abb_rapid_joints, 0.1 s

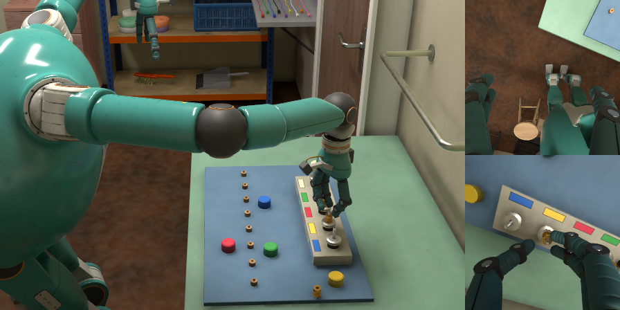R joints 98 71 -82 74 -82 80 105, 584 -368 101, 0 0 -100, -15 99 0, 20, tips 0 -19 145, 12 18 147, -12 18 147. L joints 126 86 -69 130 -55 97 -14, 323 207 313, 0 0 -100, 0 -100 0, 126, tips 0 75 145, 12 -74 147, -12 -74 147. Torso joints 430. Base. Camera -6 -1393 880, 29 82 -49, 94 -33 0
T_ROB_R: MoveAbsJ [97.7,71.0,-81.6,73.7,-81.6,80.5,105.1], vmax, fine, tool0;
T_ROB_R: g_MoveTo 20.1;
T_ROB_R: Set_thumb [0.0,-19.0,145.3];
T_ROB_R: Set_index [11.5,17.9,146.5];
T_ROB_R: Set_middle [-11.5,18.4,146.7];
T_ROB_L: MoveAbsJ [126.4,86.4,-68.8,130.4,-54.9,97.4,-14.3], vmax, fine, tool0;
T_ROB_L: g_MoveTo 126.1;
T_ROB_L: Set_thumb [0.0,75.1,145.4];
T_ROB_L: Set_index [11.5,-74.1,146.5];
T_ROB_L: Set_middle [-11.5,-74.1,146.5];
Set_torso [430.0];
Set_base [0.0,0.0,0.0];

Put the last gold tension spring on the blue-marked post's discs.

T_ROB_R: MoveAbsJ [97.9,74.6,-81.4,76.2,-80.9,81.1,96.1], vmax, fine, tool0;
T_ROB_R: g_MoveTo 20.3;
T_ROB_R: Set_thumb [0.0,-19.1,145.3];
T_ROB_R: Set_index [11.5,17.6,146.5];
T_ROB_R: Set_middle [-11.5,18.5,146.7];
T_ROB_L: MoveAbsJ [126.4,86.3,-68.8,130.4,-54.9,97.4,-14.2], vmax, fine, tool0;
